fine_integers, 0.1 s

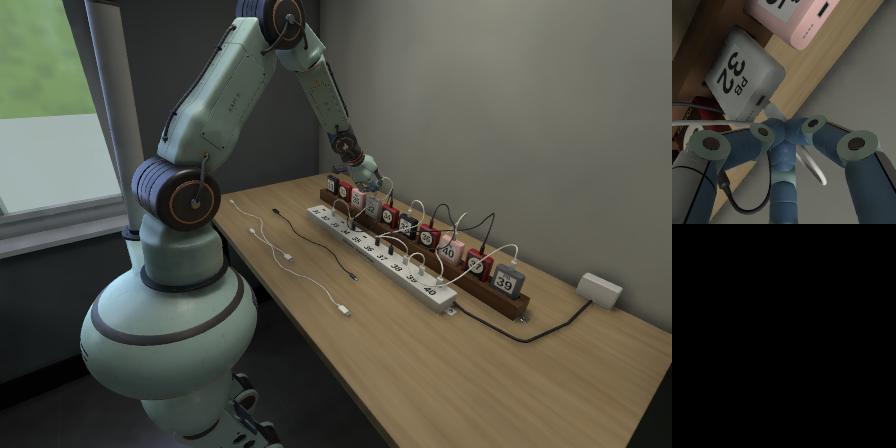R 608 124 152, 64 8 -76, 76 9 65, 0, tips 0 -7 146, 7 4 146, -7 4 146. Base. Camera -100 -619 556, 53 71 -48, 81 -58 3
60810,12445,15157,17138,19398,7166,0,0,-663,14624,661,385,14611,-723,361,14632,0,0,0

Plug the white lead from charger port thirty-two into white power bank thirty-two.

60628,12316,15057,17139,19396,7164,0,0,-164,14405,47,-28,14262,-52,51,14336,2,1,0
